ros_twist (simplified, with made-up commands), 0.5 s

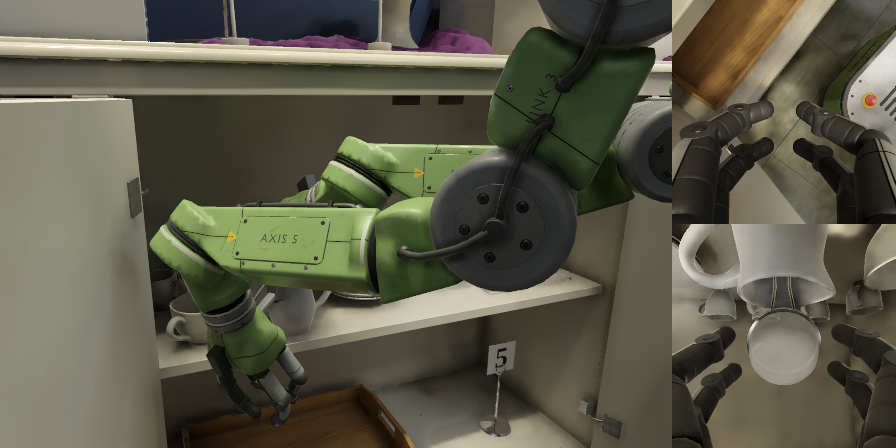R 503 283 145, 83 22 -51, -25 97 0, 79, tips 18 -48 147, 18 47 147, -18 47 147, -18 -47 147. L 327 338 -21, 18 -31 -93, -75 -66 7, 18, tips 18 17 146, 18 -16 147, -18 -16 147, -18 16 147. Camera -227 420 363, 93 -28 -25, -29 -96 0

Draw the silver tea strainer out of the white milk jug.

right_twist: {linear: {x: 0.019, y: 0.003, z: -0.011}, angular: {x: -0.01, y: -0.01, z: 0.00}}
right_gripper: {position: 0.063}
right_thumb: {thumb_x: 0.000, thumb_y: 0.016, thumb_z: 0.001}
right_index: {index_x: 0.000, index_y: -0.018, index_z: 0.001}
right_middle: {middle_x: 0.000, middle_y: -0.018, middle_z: 0.001}
right_ring: {ring_x: 0.000, ring_y: 0.018, ring_z: 0.001}
left_twist: {linear: {x: 0.000, y: 0.000, z: 0.000}, angular: {x: 0.00, y: 0.00, z: 0.00}}
left_gripper: {position: 0.018}
left_thumb: {thumb_x: 0.000, thumb_y: 0.000, thumb_z: 0.000}
left_index: {index_x: 0.000, index_y: 0.000, index_z: 0.000}
left_middle: {middle_x: 0.000, middle_y: 0.000, middle_z: 0.000}
left_ring: {ring_x: 0.000, ring_y: 0.000, ring_z: 0.000}
